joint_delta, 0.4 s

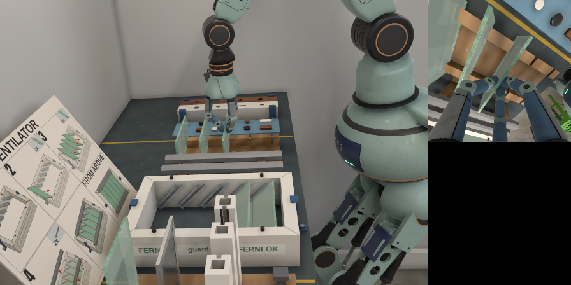R joints 6 17 123 1 33 -170, 375 -44 88, -1 0 -100, -95 30 1, 0, tips 0 -10 146, 5 5 146, -5 5 146. Torso joints 265. Base. Camera 617 1056 586, -17 -89 -43, -97 22 -8

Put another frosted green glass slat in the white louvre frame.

R501456489499555501525t500523486i474484477m525484479 B500500500
